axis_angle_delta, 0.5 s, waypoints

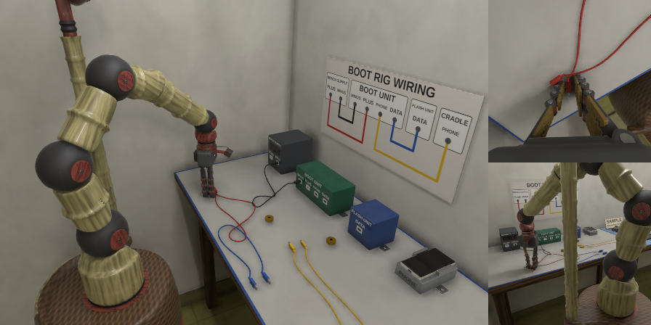R 266 405 843, 0 0 -100, -16 -99 0, 22. Base. Camera 413 -717 1529, -1 89 -45, 100 0 -2

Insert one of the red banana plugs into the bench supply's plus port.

position: 0.8 0.0 0.0; rotation: -0.10 0.17 -0.98 0.5
base: 0.0 0.0 0.0
